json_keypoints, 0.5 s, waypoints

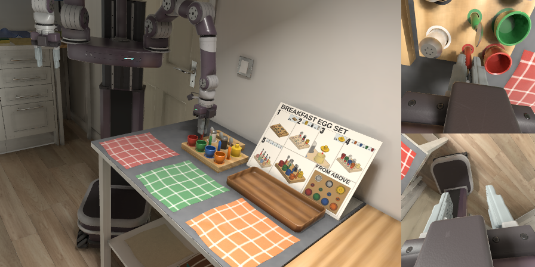R 327 -221 1116, 0 1 -100, 0 -100 -1, 55. L 340 424 885, 0 -1 -100, 61 -80 0, 11. Base. Camera 1655 275 1474, -90 10 -42, 6 99 11
{"right": {"points": [327.4, -222.3, 1236.2, 327.1, -183.9, 1116.5, 327.3, -259.1, 1115.9]}, "left": {"points": [340.5, 424.5, 1004.5, 349.2, 411.6, 884.5, 330.5, 436.1, 884.5]}, "base": [0.0, 0.0, 0.000]}

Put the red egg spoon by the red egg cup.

{"right": {"points": [327.3, -222.3, 1236.2, 327.0, -183.9, 1116.5, 327.2, -259.0, 1115.9]}, "left": {"points": [340.0, 424.3, 993.3, 345.5, 415.7, 873.3, 333.4, 431.6, 873.3]}, "base": [0.0, 0.1, 0.000]}
